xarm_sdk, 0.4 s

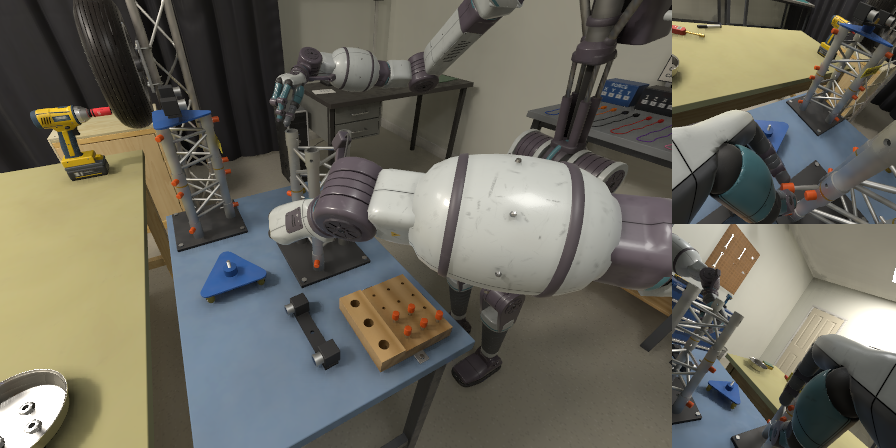R 599 -443 973, 41 40 -82, 58 58 57, 12, tips 21 36 154, 23 81 155, 9 55 93. L 668 43 905, -43 -58 -69, -90 35 26, 0, tips 22 -44 153, 24 -74 154, 9 -56 78. Base. Camera 797 528 1283, -29 -75 -60, -93 36 -1
right.set_servo_cartesian([599.4, -443.1, 973.0, 145.0, 0.1, 134.9])
right.set_gripper_position(83)
right.move_thumb(21.3, 35.6, 153.6)
right.move_index(23.0, 80.7, 155.3)
right.move_middle(9.0, 54.5, 92.9)
left.set_servo_cartesian([668.0, 43.1, 904.8, 159.2, -42.1, -96.8])
left.set_gripper_position(2)
left.move_thumb(21.5, -44.4, 153.0)
left.move_index(23.9, -73.7, 154.4)
left.move_middle(8.8, -56.3, 78.4)
base.move(0.0, 0.0, 0.0)

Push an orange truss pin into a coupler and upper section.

right.set_servo_cartesian([599.5, -442.9, 972.9, 144.9, 0.1, 135.0])
right.set_gripper_position(80)
right.move_thumb(21.2, 35.8, 153.6)
right.move_index(22.8, 80.6, 155.3)
right.move_middle(9.0, 54.7, 92.7)
left.set_servo_cartesian([665.4, 36.9, 905.3, 159.4, -42.2, -97.0])
left.set_gripper_position(0)
left.move_thumb(22.5, -51.5, 150.8)
left.move_index(25.0, -66.7, 152.2)
left.move_middle(8.7, -55.7, 78.9)
